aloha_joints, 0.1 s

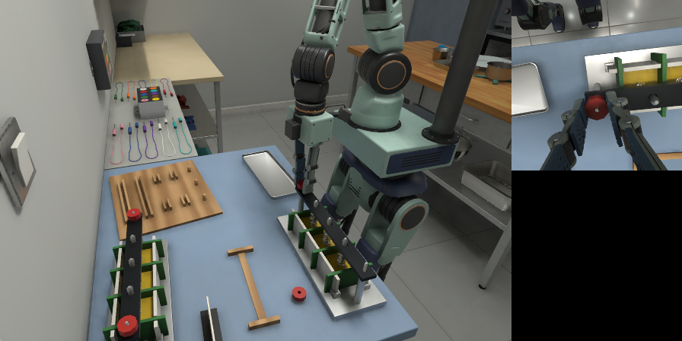R joints 14 12 43 139 -15 33 -147, 298 135 123, -1 -1 -100, -16 99 0, 26. Torso joints 439. Base. Camera 615 761 586, -25 -81 -53, -96 30 1
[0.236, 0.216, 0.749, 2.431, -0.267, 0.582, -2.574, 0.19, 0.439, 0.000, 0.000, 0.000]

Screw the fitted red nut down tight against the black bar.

[0.164, 0.203, 0.667, 2.430, -0.220, 0.574, -2.211, 0.00, 0.439, 0.000, 0.000, 0.000]
